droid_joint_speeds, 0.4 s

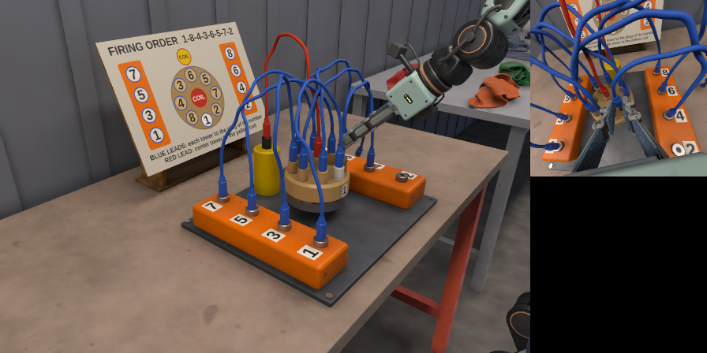R joints -46 20 -8 131 -125 21 148, 502 262 984, 70 14 -70, 20 -98 0, 16. Torso joints 365. Base. Camera 93 1004 1311, 58 -68 -45, -76 -65 0

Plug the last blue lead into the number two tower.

[0.14, 0.05, 0.13, 0.04, -0.31, 0.08, 0.29, 1.00, 0.000, 0.000, 0.000, 0.000]
